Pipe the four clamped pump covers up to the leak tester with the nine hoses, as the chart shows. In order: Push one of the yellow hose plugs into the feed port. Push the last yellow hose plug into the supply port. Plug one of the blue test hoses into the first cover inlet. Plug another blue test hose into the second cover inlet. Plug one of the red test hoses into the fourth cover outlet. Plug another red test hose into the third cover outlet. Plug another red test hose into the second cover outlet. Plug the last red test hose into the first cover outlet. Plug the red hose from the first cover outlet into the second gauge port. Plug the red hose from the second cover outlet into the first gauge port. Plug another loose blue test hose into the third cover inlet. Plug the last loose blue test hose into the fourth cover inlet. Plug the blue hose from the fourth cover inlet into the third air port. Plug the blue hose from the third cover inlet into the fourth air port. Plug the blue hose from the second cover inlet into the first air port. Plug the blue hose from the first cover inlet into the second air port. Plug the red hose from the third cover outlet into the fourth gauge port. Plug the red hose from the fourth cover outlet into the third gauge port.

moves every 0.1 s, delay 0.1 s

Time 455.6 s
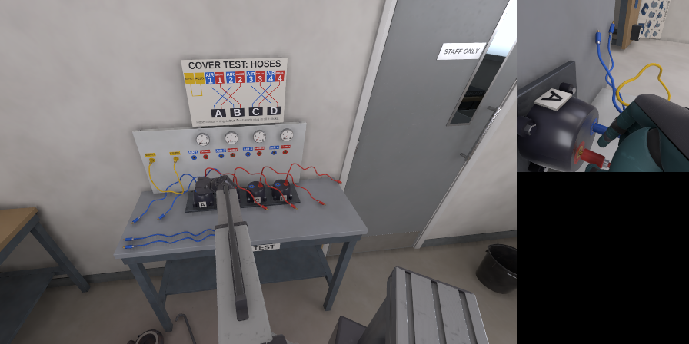C536 R434685470491556582401504487009t516529621i515570623m506535584r492531577l482529570e470649412 E436535

R501494484i500498500r500501501l501501500
R500497490i500498500l501501500
Rm500500501l501501501
R499500500
Rl500501500
Rl500501501
hold
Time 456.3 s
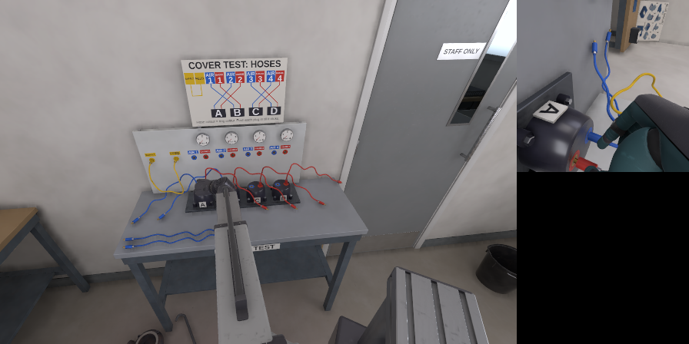C536 R435683465491556582401504487009t516528622i515567623m506536587r491532578l482531570e471647406 E436535

Rt506499500i506502500m500499506r499499507l502499504
Rm499506512r498505512l502500505
Ri505500500m499512515r498510515l497508513
Rm499514515r499512515l496508513
Ri500499500m500516513r499514514l496509513
Rm500517512r499515512l499507509
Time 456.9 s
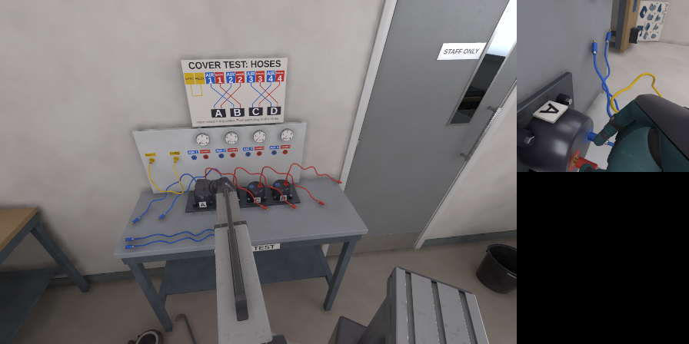C536 R435683465491556582401504487016t521527622i521568623m505548604r490542596l479537584e471647406 E436535

Rm499515510r498516511l500507507
Rm499511507r500513509l500506506
Rm499507506r500509507l500504505
Rm500506505r500507505l499503505
Rm500506505r500506505l500503504
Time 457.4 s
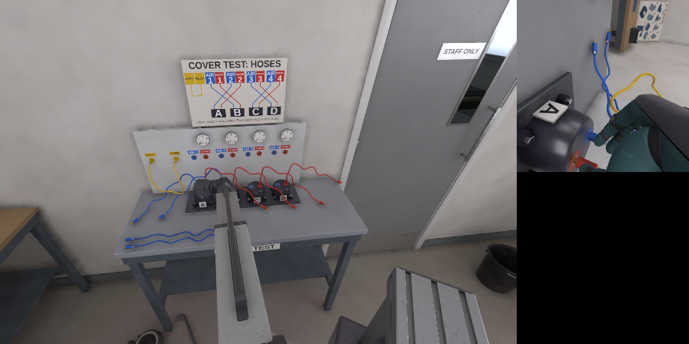C536 R435683465491556582401504487025t522527622i521567623m504567618r488561611l478546594e471647406 E436535

Rm500506504r500506504l499504504
Rr500506504l500505504
R499499502497500500500r499506504l499505504
R499497506492499501500r499506503l500504504
R498495510488498502500r499505502l499505503
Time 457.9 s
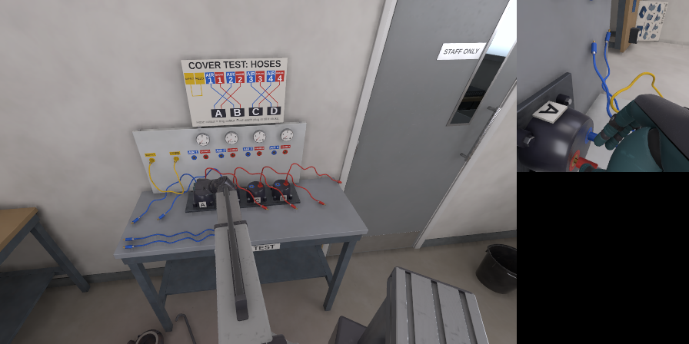C536 R435683466491558581401503487028t522527622i521567623m504573622r488571618l477552601e471647406 E436535

R498494513486498501500l499505503
R498494513485498500500l499506503
R497493513485499500500l499505502
R497494512485500499500l499505502
R498496510487500498500l499506502
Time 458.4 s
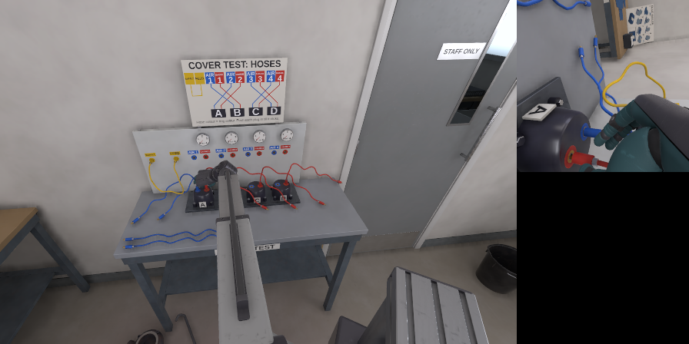C536 R434681471488577563401498484029t522527622i521567623m504573622r487574619l476560605e472639421 E436535

R498497509489500498500
R498499507490500498500l499505501
R498500507491501498500l498506501
R498500507491501498500l498506501
R497500506491501498500l498506501
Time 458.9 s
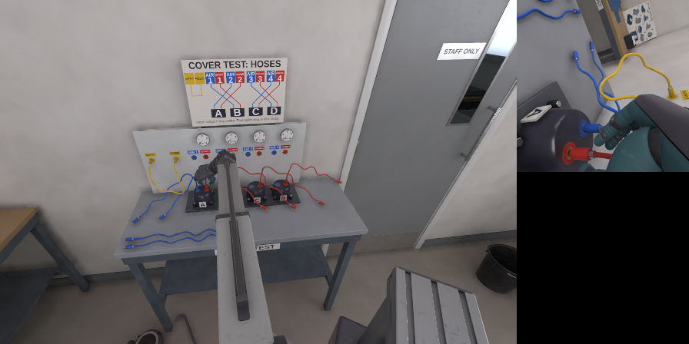C536 R433680475492588547401499485029t522527622i521567623m504573622r487574619l475568607e470634434 E436535

R497500506492501498500l498507500
R498501505494501498500
hold
hold
hold
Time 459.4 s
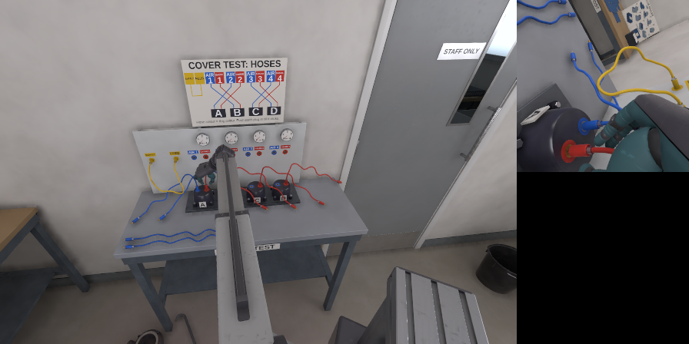C536 R433681477495593537401500486029t522527622i521567623m504573622r487574619l473575608e468632441 E436535

hold
hold
Rt500507500i500491499
Rt500518498i500485497
Ri500484497
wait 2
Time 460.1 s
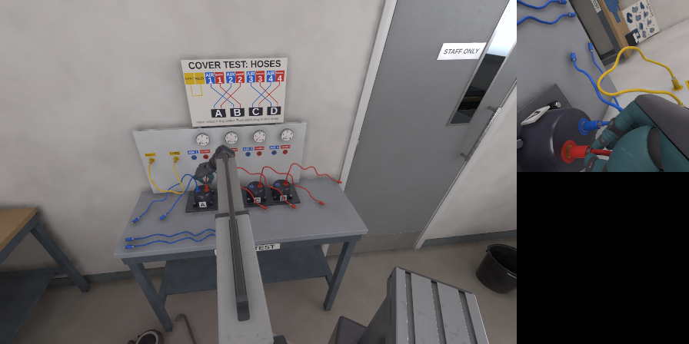C536 R433681477495593537401500486011t521539622i521557622m504573622r487574619l473575607e468632441 E436535

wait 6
R498502500
R497504500
R497505500
R496506500
R496509501t501511496
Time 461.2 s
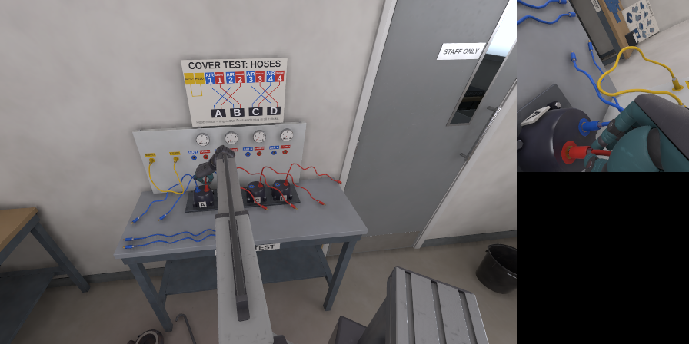C536 R433681477495593537401500486011t521539622i521556622m504573622r487574619l473575607e467632441 E436535

R497511501t501516493i499493498
R498511501t502521490
R498512501t503525487i500494498
R498512502t503527485
R499512502t504529484i501493498
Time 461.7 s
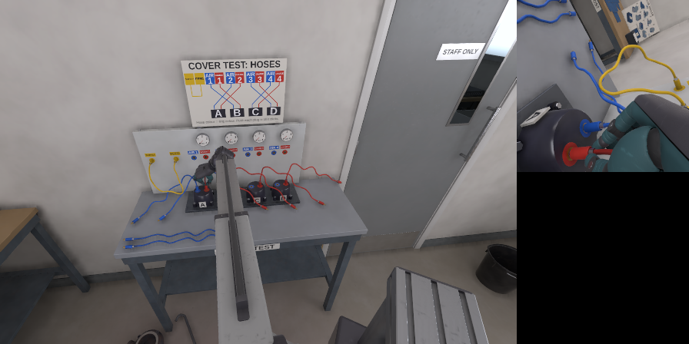C536 R432682478494593538401500486010t520540621i520557622m504574622r487574619l473575607e466634442 E436535

hold
Rt502502500
Rt504503500
Rt505504499
Rt507507498
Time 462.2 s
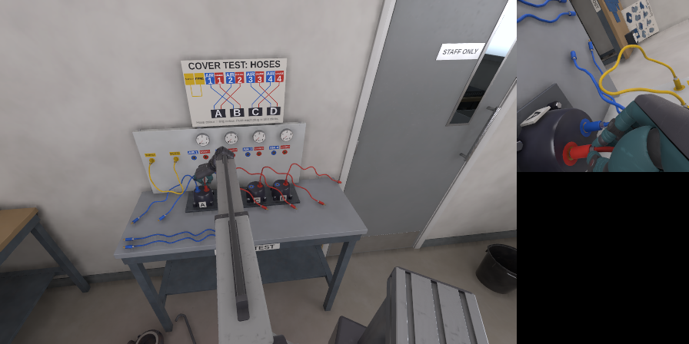C536 R432683478494592538401499486009t520542621i522558622m504573622r487574619l473575607e466634442 E436535

Rt508511495
Rt508515493
hold
hold
hold
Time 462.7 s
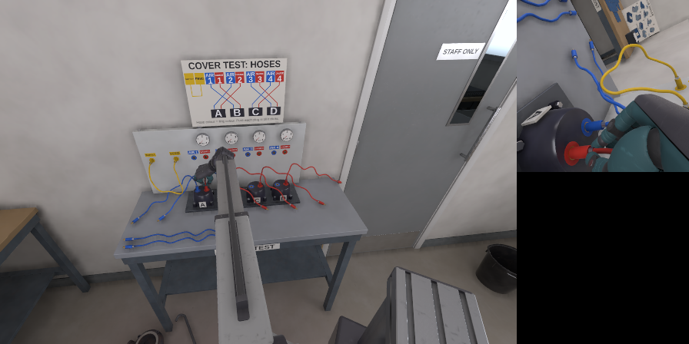C536 R432683478494593537401500486009t521542621i522557622m504574623r487574619l473575607e466634442 E436535

R499509500
R500509499
hold
R500509500
hold
hold
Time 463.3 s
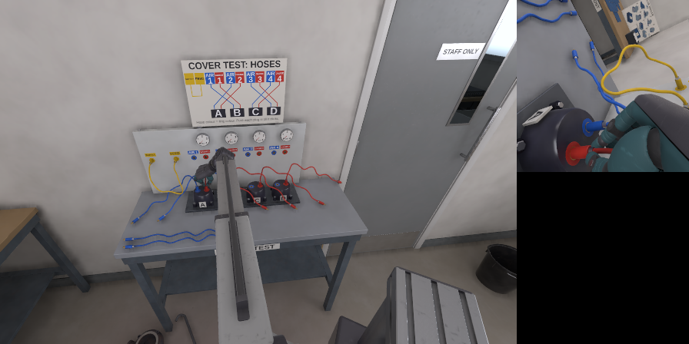C536 R432683477494592538401500486009t521542621i522557622m504574623r487574619l473576607e467634442 E436535

Rt502505498
Rt503508497
Rt504511495
Rt505514493
Rt506517491
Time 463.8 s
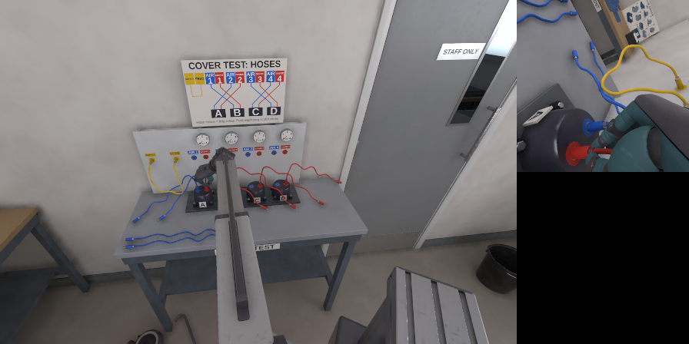C536 R432683477494592538401500486009t520541621i522556622m504574623r487574619l473576607e467634442 E436535

Rt507521489
hold
Rt503490501i500507502
Rt506477500i500510502
Rt510478497i499510501
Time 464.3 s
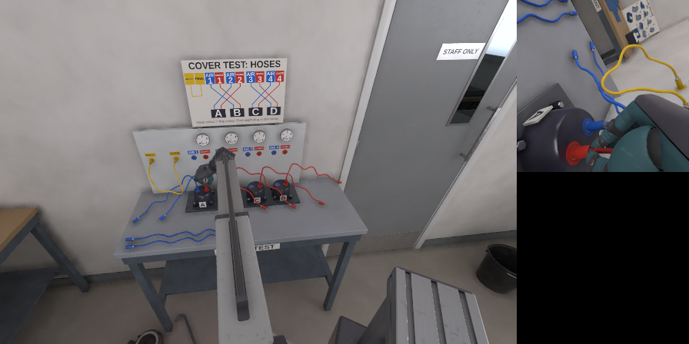C536 R432683477494592538401500486009t521542621i522557622m504574623r487574619l473576607e467635442 E436535

Rt510485496i499510501
Rt499492500i500509500
Rt493502503i500503500
R499502500t492505504i500499500
Rt495507502i500495499
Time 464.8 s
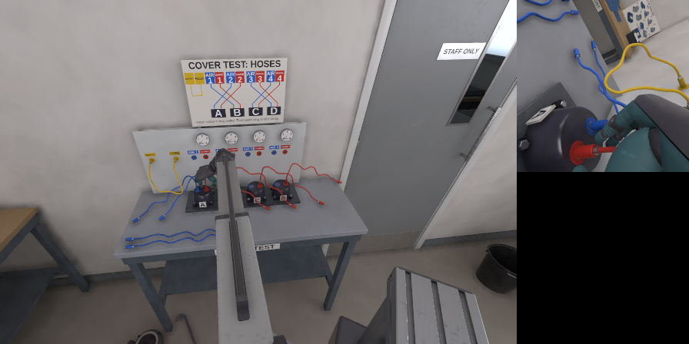C536 R433685477494593537401499486039t527519620i521572624m504574623r487574619l473576607e467636441 E436535

hold
hold
hold
hold
hold
hold
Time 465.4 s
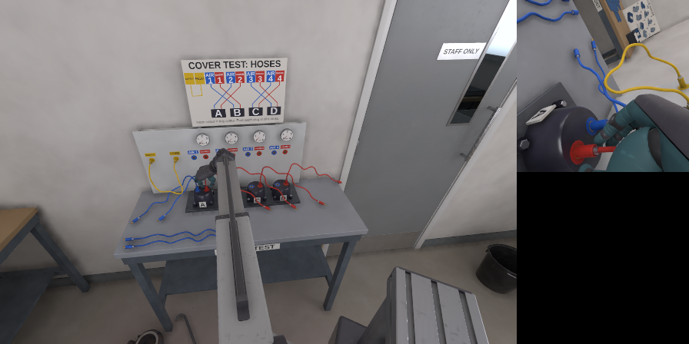C536 R433685477494593537401500486030t522526622i521567623m504574623r487574619l473576607e468636441 E436535

R499495493501499499500
R501488484503499500500
R502483474508500501500
R503481467513500502500
R503482465515500501500
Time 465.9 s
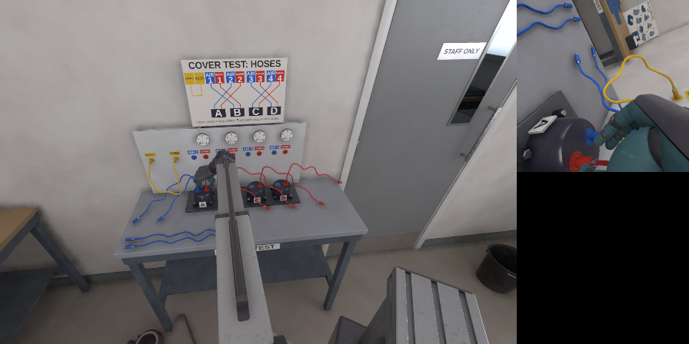C536 R434680469493589545401500485030t522526622i521567623m504574623r487574619l473576607e469633433 E436535

R503486469514500501500
R501492481508500501500
R500497493
hold
hold
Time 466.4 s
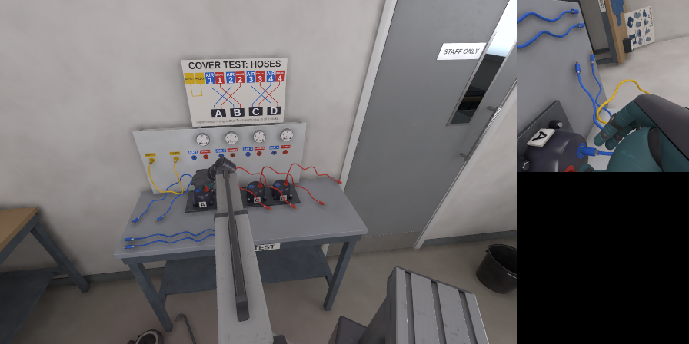C536 R435674459491581558401500485030t522526622i521567623m504574623r487574619l473576607e472630413 E436535

R499501500
hold
R499501499
hold
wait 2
R500498497500504504500t494502500i494504500m502465470r503463474l505474494
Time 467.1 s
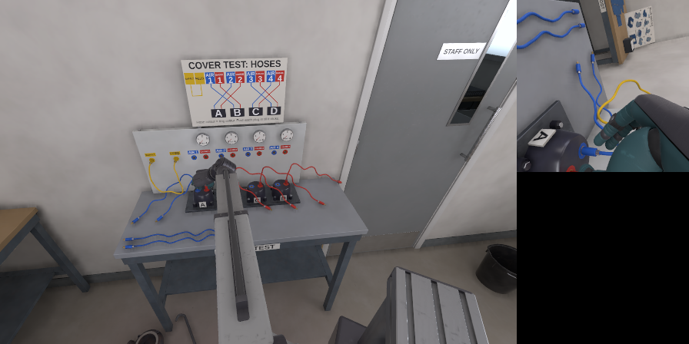C536 R435674459491581558401500485030t522526622i521567623m504574623r487574619l473576607e472631413 E436535

R501495493500509508500i494503500m502463464r504457459l509458474
R502493489499515513500t494502500l509461463
R504492488498518516500i498499500
R509494490497520519500i499498500l502495483
R513498492497522520500i500497500
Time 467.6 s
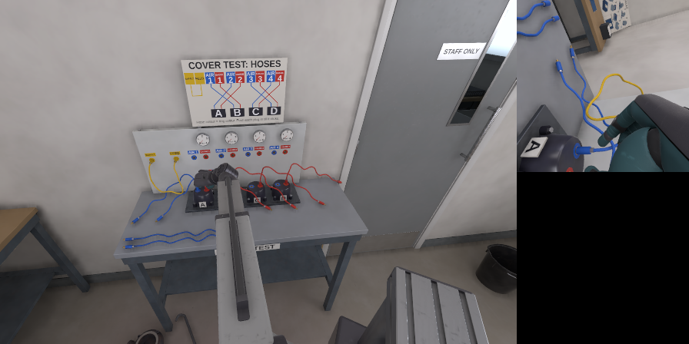C536 R437672455489580558402483505011t515528622i515570623m506537588r491532579l481533577e475633403 E436535

R517501494496523520500t500503499i500499500
R519502495495523520500t501509497i501493499m500499498r500499498l502500497
R520502496494523521500t500499500i500499500m500499500r500499500l501500500
R519502495495522521500t501505499i501494499m500499499r500500499l501500499
R519502495495522521500t501511496i502488497m500498496r500499496l501500497
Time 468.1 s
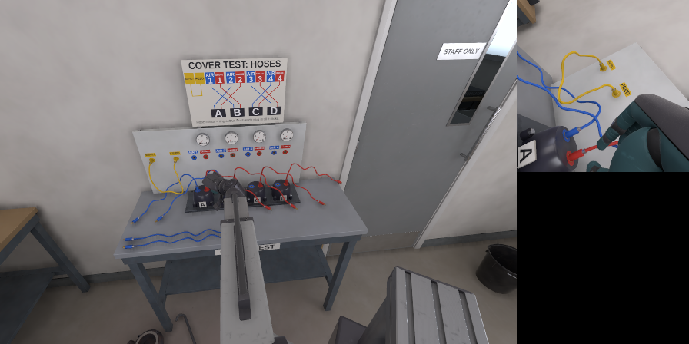C536 R446672452482580557425452545002t515534620i516565622m506536586r491531577l482532570e482640389 E436535

R520503495495522520500t500497501i500501500m500501501r500501500l501501501
R521503495495523520500m500501502r500500501
R521503495496522518500i498509502l500501502
R513502497498514510500l500500501
R504501499500506503500
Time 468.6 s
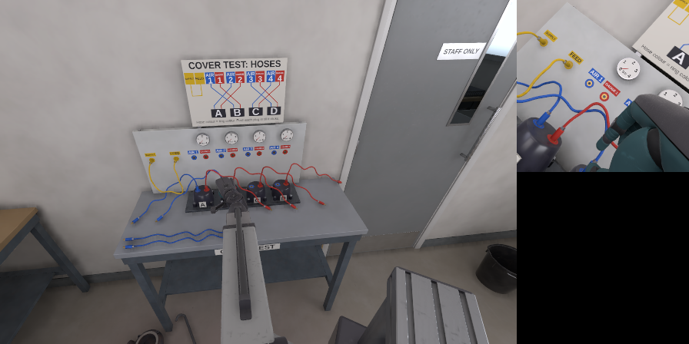C536 R457673450476578558471437572006t515530622i516565623m506536587r491531578l482532570e484646378 E436535

R499500500500501500500
R498500500
hold
hold
hold
hold
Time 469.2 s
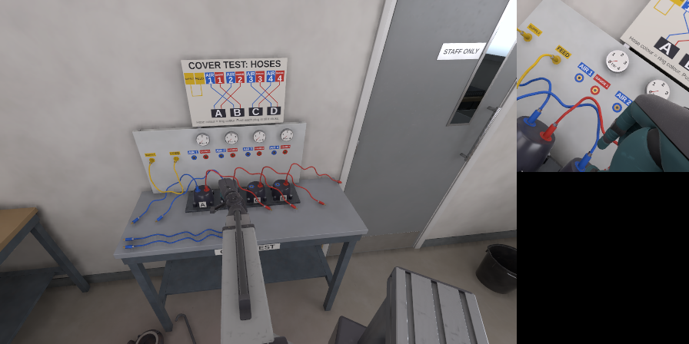C536 R458673449476578558476437574008t515529622i515567623m506536587r491531578l481532570e484647377 E436535

R498499501
hold
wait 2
R500500500500501500500
R505501500501506501500
R514501499502515503500
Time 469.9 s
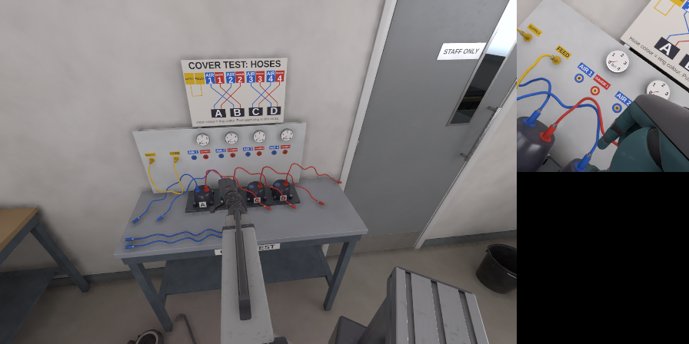C536 R458673450476578558476437574008t515529622i515567623m506536587r491531578l481532570e484647377 E436535

R524502497502522504500
R529503493502525504500
R528504490502524504500
R520504491501517502500
R509502495500509501500
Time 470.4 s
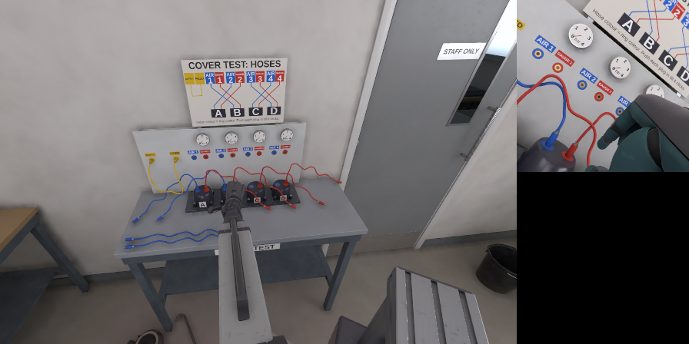C536 R471674448493574566508434575008t515529622i515567623m506536587r491531578l481532570e481649370 E436535

hold
R499500500
hold
R500500500
R507501499500507507500
R515502497501516515500
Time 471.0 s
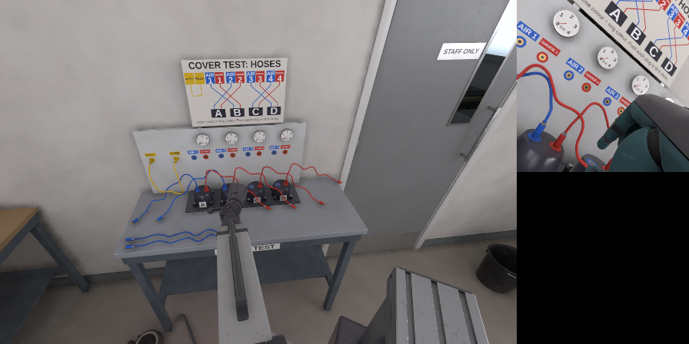C536 R474674446498574567514434574008t515529622i515567623m506536587r491531578l481532570e480650368 E436535

R519502495502522520500
R520502494502523521500
R521503494502523522500
R520503494502523521500
R520502494503523521500
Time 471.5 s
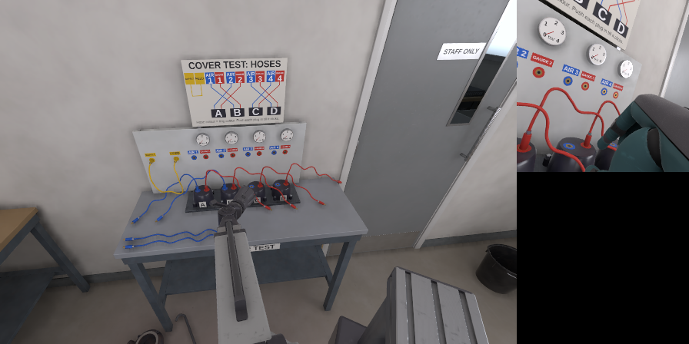C536 R484675444496572570559445559008t515529622i515567623m506536587r491531578l481532570e478650368 E436535

R519502494503524520500
R519502495503525520500
R519502496503525519500
R519502496503525518500
R519502495503526518500
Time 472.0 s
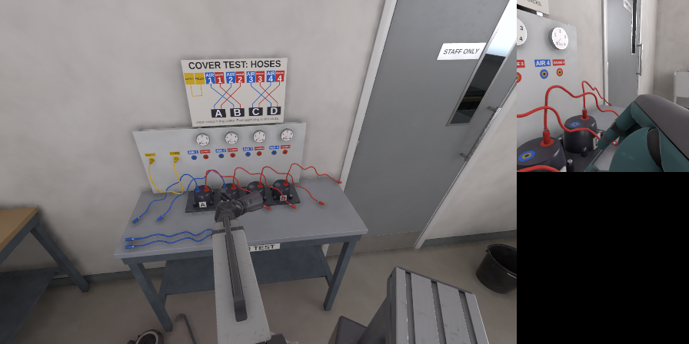C536 R495676441501567574593473523008t515529622i515567623m506536587r491531578l481532570e476648372 E436535

R519502495502526518500
R519502496502527517500
R519501497502527516500
R518501497502527515500
R518501496501528515500
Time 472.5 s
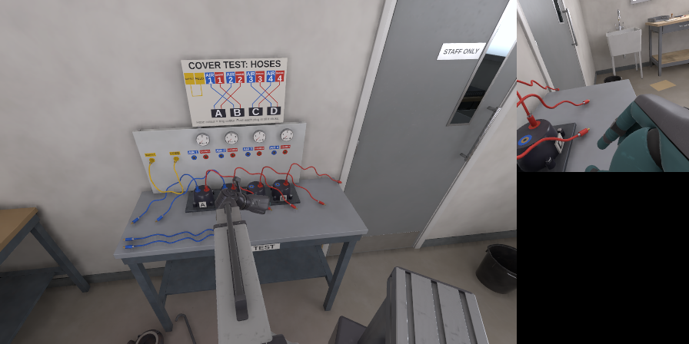C536 R506678439515566573597504476008t515529622i515567623m506536587r491531578l481532570e476642382 E436535

R518501496500528514500
R518501497500528513500
R519501498499529512500
R519501498498529512500
R519501498497529511500
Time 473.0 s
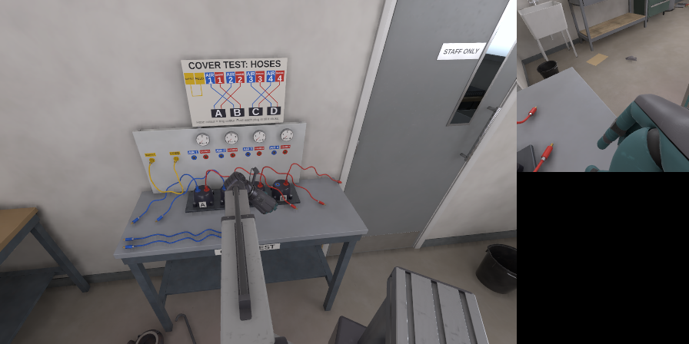C536 R516678437531571563573525437008t515529622i515567623m506536587r491531578l481532570e483636398 E436535

R520501498495529511500
R519501498494529510500
R519500499493528509500
R517500499493525508500
R514500499494519506500
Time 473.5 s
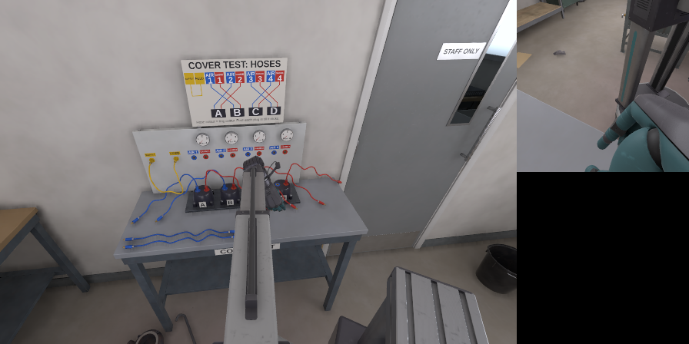C536 R528679434543583534520528406008t515529622i515567623m506536587r491531578l481532570e498631418 E436535

R510501499495514504500
R505500499497508502500
hold
hold
R499500500
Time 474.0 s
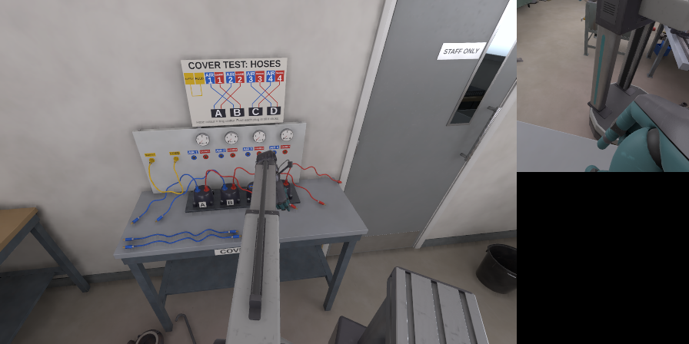C536 R533680433543588518497521402008t515529622i515567623m506536587r491531578l481532570e507630427 E436535

hold
B506497500
B517490500
B531483500
B542477500
B548474499
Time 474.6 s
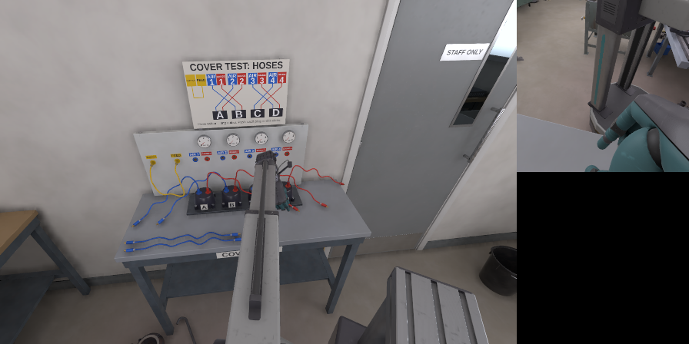C535 R527678440543588518497522402008t515529622i515567623m506536587r491531578l481532570e499629436 E436535

B548473499
B544476500
B534482500
B521489500
hold
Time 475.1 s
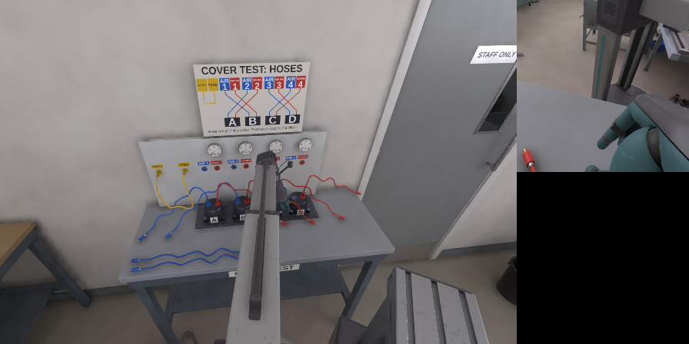C535 R533680439543588518498521402008t515529622i515567623m506536587r491531578l481532570e508630432 E436535

hold
hold
hold
hold
hold
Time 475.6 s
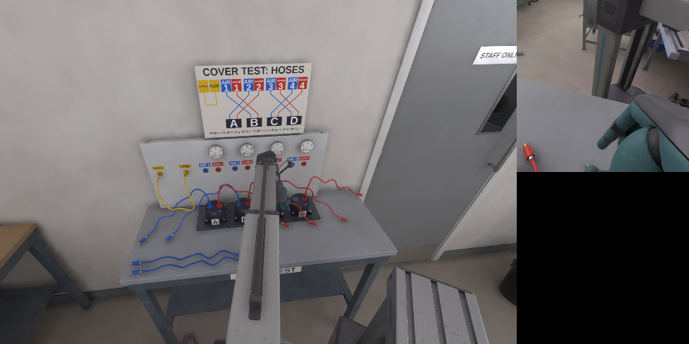C535 R531676439544588518496521402008t515529622i515567623m506536587r491531578l481532570e505626433 E436535

hold
R495508499
R490519499499500500500
R485528499
R483531499499500500500
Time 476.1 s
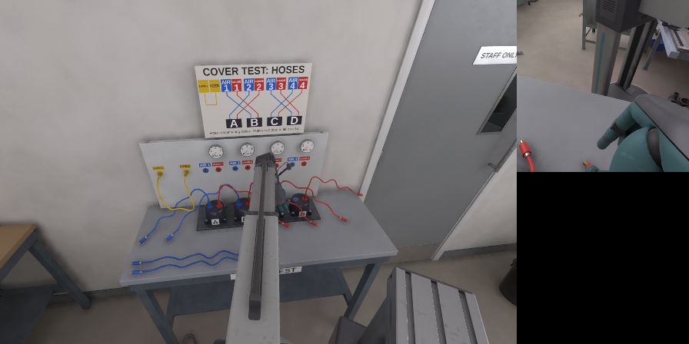C535 R529680439544588517496521402008t515529622i515567623m506536587r491531578l481532570e504630433 E436535

R485527499
R489520499
R494510499
R497503500
hold
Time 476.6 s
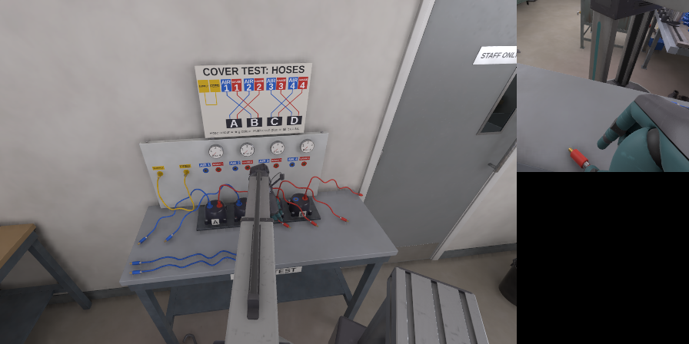C535 R524692439544588516496520402008t515529622i515567623m506536587r491531578l481532570e499640433 E436535

hold
hold
hold
R499499499
hold
hold
R499499500
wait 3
R504505499497501502500
R508512499495501504500
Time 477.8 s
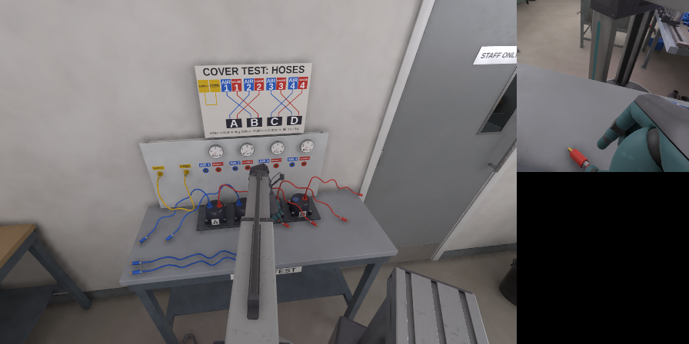C535 R524692439544589516496520402008t515529622i515567623m506536587r491531578l481532570e499640433 E436535

R511517499494501505500
R511519499494501505500
R509517500496501504500
R505515500498501502500
R501512500
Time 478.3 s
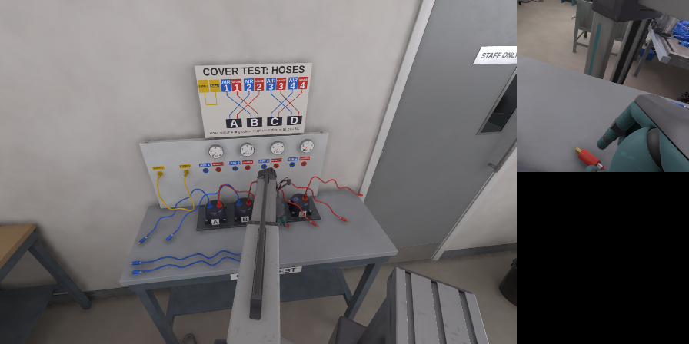C535 R529700438536593507492510401008t515529622i515567623m506536587r491531578l481532570e507648438 E436535

R499510501
R499506501
Rt499497501
Rt498495501
Rt497494501
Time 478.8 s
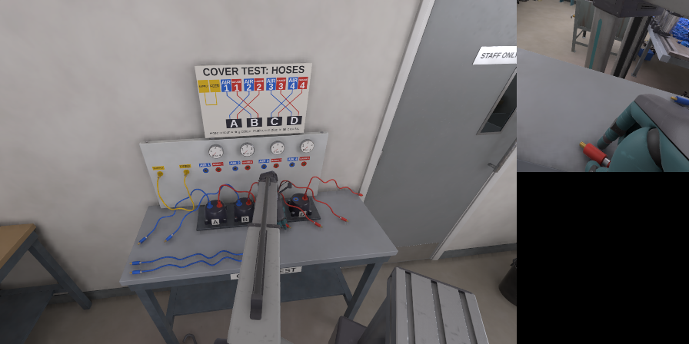C535 R530705438536593506492510401004t517533621i515567623m506536587r491531578l481532570e508652439 E436535

Rt497493501
Rt498497502i501498500
Rt499501501i501494499
R498500501499500499500t499502501
R498500501499500498500t498503500
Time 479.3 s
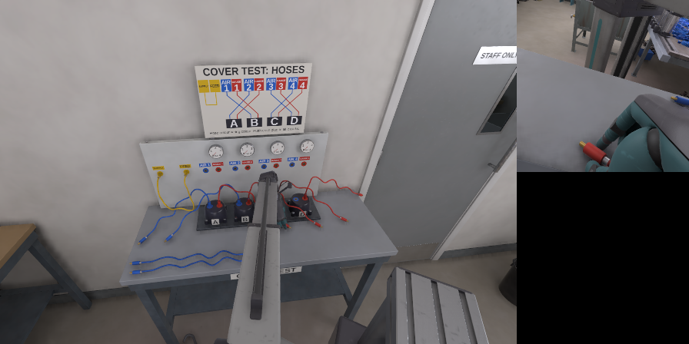C535 R530705438536593506492510401001t516534622i516563622m506536587r491531578l481532570e508652439 E436535

Rt498499500i499504501
R499499500t500511496i501491498m500499498r500500497l501500499
Rt503522490i504477493m500498496r500499496l502499496
Rt504530484i506468487r500499496
Rt503522490i504477492m501498496r500499496l502499496
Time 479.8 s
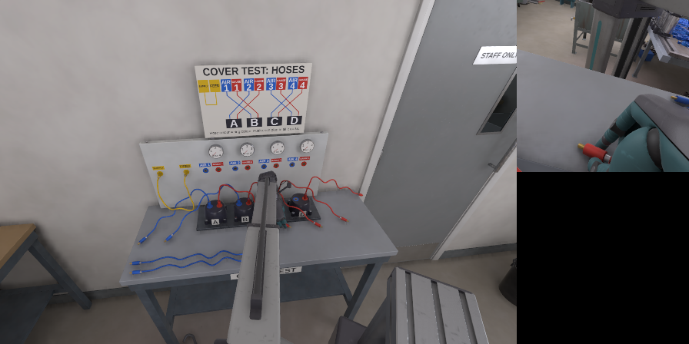C535 R529705438538593506492509401000t516538621i517561622m506535584r491531576l482532568e508652439 E436535

Rt502515494i501485495m501498496r500499496l502500496
Rt502513495i499487496m501498496r500499496l501499496
Rt502514495m500499496r500499496l501499496
Rt503514495m500499496r500499496l501499496
Ri501486496m500499496r500499496
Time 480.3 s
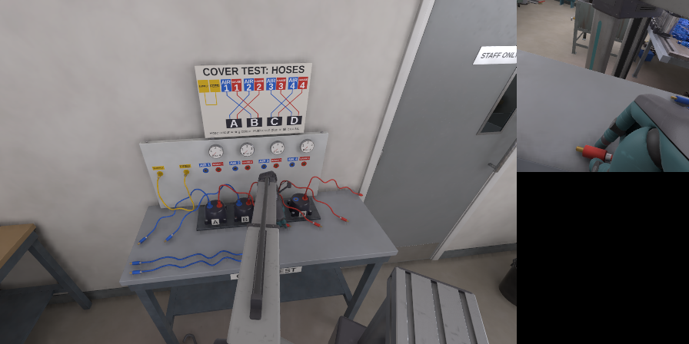C535 R529705438538593506492509401000t514538621i517561622m507533580r492529571l483530562e508652439 E436535

Rm500499496r500499496l500500497
Rm500499496r500499496
Rm500499496r500500496
Rm500499496l500501499
hold
Rm500500497r500500497
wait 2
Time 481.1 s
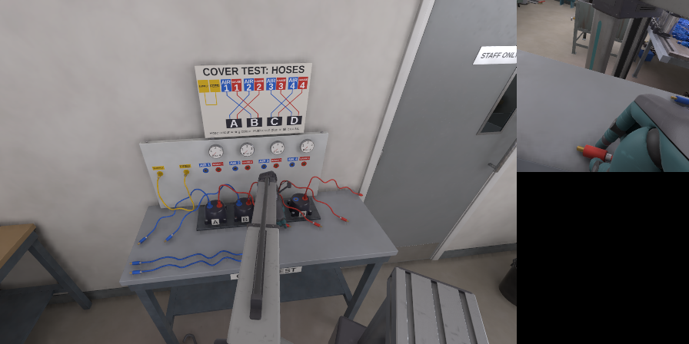C535 R529705438538593506492509401000t514538621i516562622m507532571r492528565l483531557e508652439 E436535

Rm500501499r500501498l501500505
hold
hold
Rl502500504
hold
Rl502499504
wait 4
R499499499t502503499i500499500m499503516r498502512l499503508
R499499498t502509497i500493498m500502512r499501508l500503505
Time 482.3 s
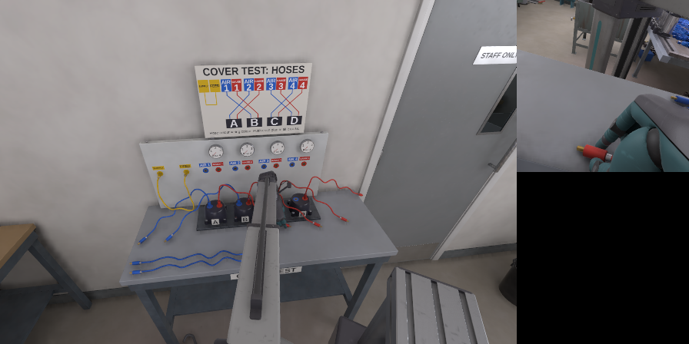C535 R529705438538593506492509401000t514538621i516562622m507533570r493529566l483529562e508652439 E436535

R499499497t503514495i502487497m500501505r499500502l500502500
R499499497t503515494i502485496m500499496l502500496
R499498498
Rt502515495i502485496m500499496r500499496l502500496
R499499499m500499496r500499496
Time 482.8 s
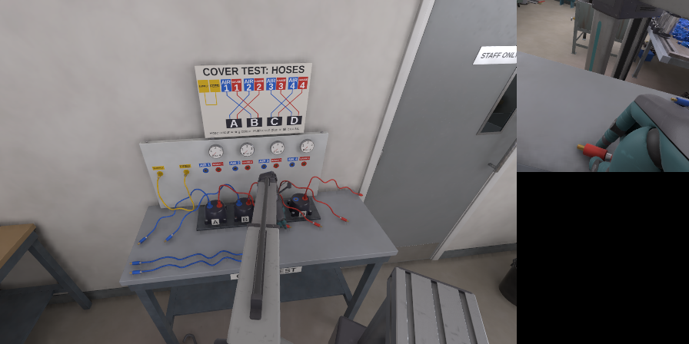C535 R530704437538593506492509401000t515539621i516563622m506533577r492529570l482531563e508652438 E436535

Rm500499496r500499496l501500496
Rm500499496r500500496l501500497
Rm500500496l501500497
hold
Rr499500497
Rm500500499l501500505
hold
